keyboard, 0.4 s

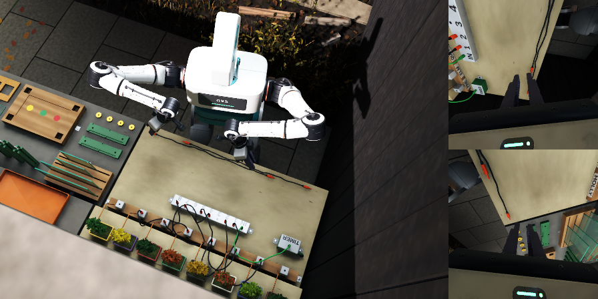R -285 1623 783, -38 92 6, -64 -22 -73, 19. L 143 1626 630, 35 92 -19, 11 16 98, 19. Base. Camera 1793, 1 92 39, 100 -2 0

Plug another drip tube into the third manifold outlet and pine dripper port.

R> d4 f52 w29 i12 q8 j7 L> d36 f50 w8 i2 e6 l12
